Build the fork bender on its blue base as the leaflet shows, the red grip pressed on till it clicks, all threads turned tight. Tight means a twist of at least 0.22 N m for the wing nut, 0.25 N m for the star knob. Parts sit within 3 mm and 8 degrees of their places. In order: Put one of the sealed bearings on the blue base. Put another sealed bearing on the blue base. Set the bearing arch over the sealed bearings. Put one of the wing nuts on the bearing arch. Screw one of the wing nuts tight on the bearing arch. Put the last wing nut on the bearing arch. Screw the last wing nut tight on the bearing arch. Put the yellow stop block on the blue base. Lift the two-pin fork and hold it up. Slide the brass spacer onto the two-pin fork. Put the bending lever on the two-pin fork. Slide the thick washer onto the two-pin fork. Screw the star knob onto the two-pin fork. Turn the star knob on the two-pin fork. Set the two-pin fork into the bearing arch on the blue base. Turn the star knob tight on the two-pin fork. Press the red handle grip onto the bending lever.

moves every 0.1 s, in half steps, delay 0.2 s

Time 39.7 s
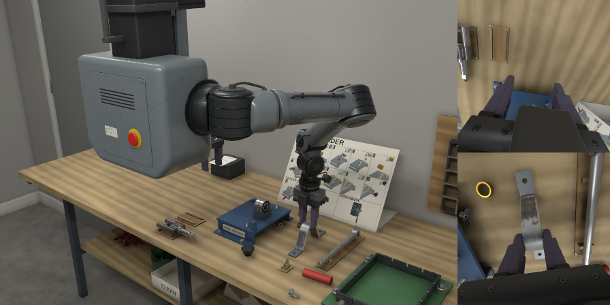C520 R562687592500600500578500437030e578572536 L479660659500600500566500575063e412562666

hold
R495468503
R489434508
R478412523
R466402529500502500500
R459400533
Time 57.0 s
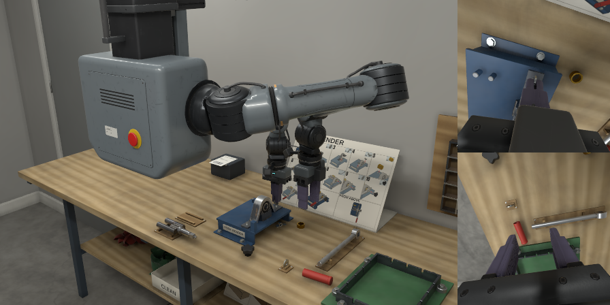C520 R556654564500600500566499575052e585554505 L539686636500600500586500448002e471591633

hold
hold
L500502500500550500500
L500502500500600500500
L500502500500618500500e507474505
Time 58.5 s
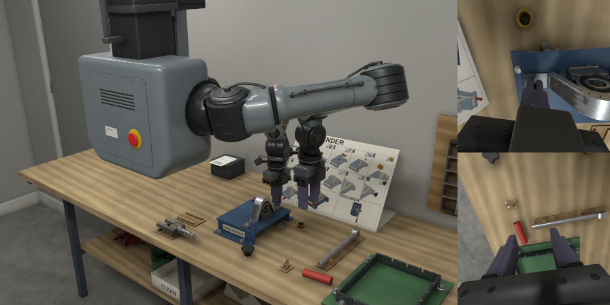C520 R556654564500600500566500575052e585554505 L539687636500600500412500453002e474580633

L501502502500618500500e504496495
L500502500502618499500e500500500
L500502500502618499500e500502500
L500502500500618500500e497504499
L500502500500618500500e497502499
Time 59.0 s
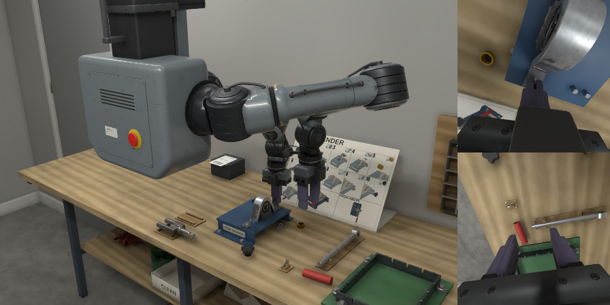C520 R556654564500600500566499575052e585554505 L539687636500600500419500559002e476577632

L500502500500618500500e499500498
L500502500500618500500e497502499
L500502500500618500500e497500499
L500502500500618500500e497500499
L500502500500618500500e502502499
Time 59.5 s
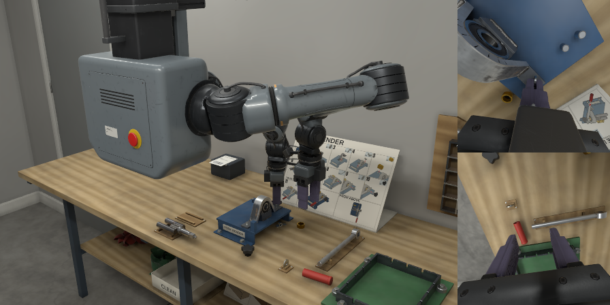C520 R556654564500600500566500575052e585554505 L539687636500600500518500598002e476577632

L500502500500618500500e502500499
L500502500500620500500
L500502500500610500500
R500500500 L500502500500568500500
L500502500500524500500
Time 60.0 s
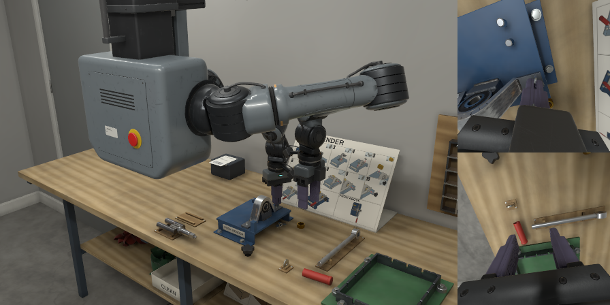C520 R556654564500600500566499575052e585554505 L539688636500600500596500527002e477575631

hold
hold
L500502500500500500525
hold
hold
hold
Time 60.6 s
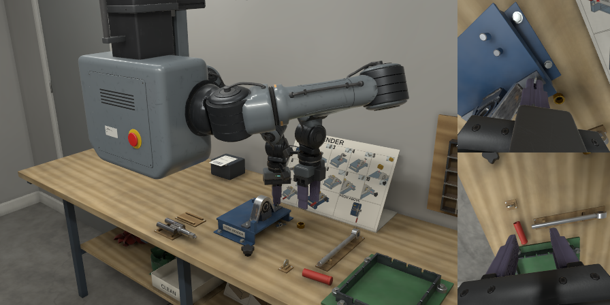C520 R556654565500600500566500575052e585554505 L539688636500600500600500506002e478573630

hold
hold
hold
hold
L500498500500490500500
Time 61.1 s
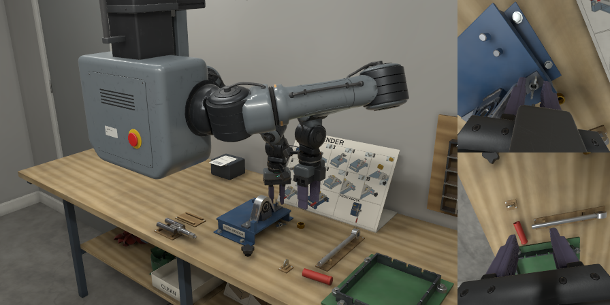C520 R556654564500600500566500575052e585554505 L539688636500600500600500506027e478573630

L500488500500448500500e485520515
L500480500500406500500e482530521
L499486503500386500500e485528515
L500494500500382500500
L499500498500382500500
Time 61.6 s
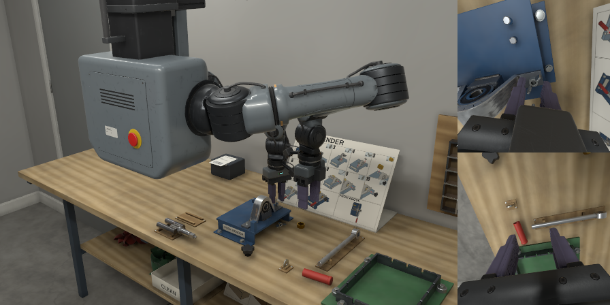C520 R556654565500600500566500575052e585554505 L539685636500600500585500553027e475577633

L500502500500382500500
L500500500500382500500
L500500500500384500500
L500500500500384500500
L500500500500382500500
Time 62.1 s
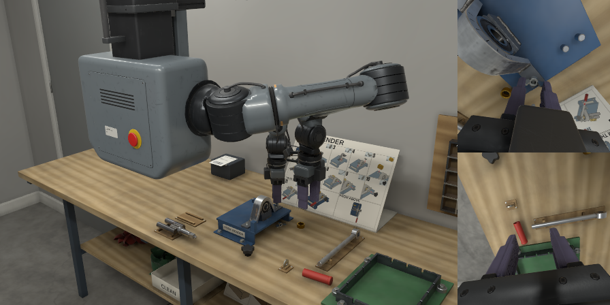C520 R556654565500600500566499575052e585554505 L539685636500600500489500599027e472584634

L500500500500382500500
L500502500500382500500
L500502500500382500500
L500500500500382500500e496512497
L500500500500382500500
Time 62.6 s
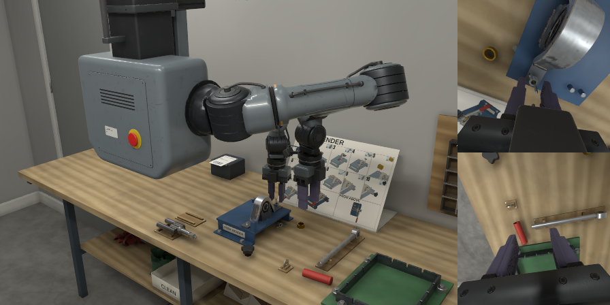C520 R556654564500600500566500575052e585554505 L539685636500600500406500533027e470591634

L500500500500384500500
L500502500500382500500
L500500500500382500500
L499500498500382500500
L500500500500382500500
